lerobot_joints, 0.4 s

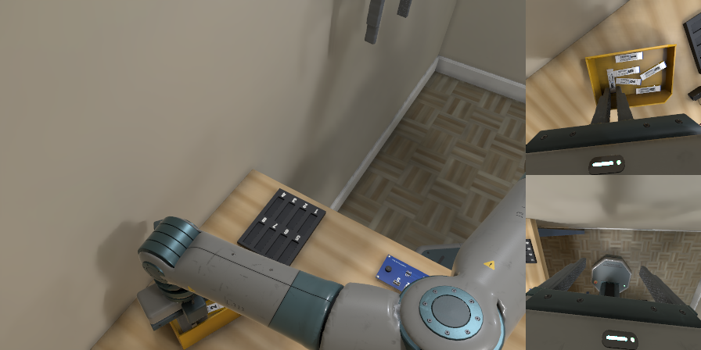R joints 116 11 -97 99 -66 84 -95, 520 45 232, 0 0 -100, 0 -100 0, 128. L joints 14 91 -24 79 93 -81 -28, 423 769 22, 0 0 -100, -29 -96 0, 13. Torso joints 717. Camera 129 930 811, 42 -49 -77, -76 -65 0
{"right_j1.pos": 115.5, "right_j2.pos": 11.1, "right_j3.pos": -97.3, "right_j4.pos": 98.9, "right_j5.pos": -65.6, "right_j6.pos": 84.3, "right_j7.pos": -95.1, "right_grip.pos": 100, "left_j1.pos": 14.5, "left_j2.pos": 91.2, "left_j3.pos": -24.0, "left_j4.pos": 79.4, "left_j5.pos": 92.6, "left_j6.pos": -80.7, "left_j7.pos": -27.9, "left_grip.pos": 10, "t1.pos": 717.0}

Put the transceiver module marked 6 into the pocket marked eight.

{"right_j1.pos": 115.5, "right_j2.pos": 11.2, "right_j3.pos": -97.3, "right_j4.pos": 99.0, "right_j5.pos": -65.6, "right_j6.pos": 84.3, "right_j7.pos": -95.1, "right_grip.pos": 100, "left_j1.pos": 16.0, "left_j2.pos": 92.0, "left_j3.pos": -22.4, "left_j4.pos": 80.9, "left_j5.pos": 92.7, "left_j6.pos": -84.1, "left_j7.pos": -21.4, "left_grip.pos": 0, "t1.pos": 717.0}
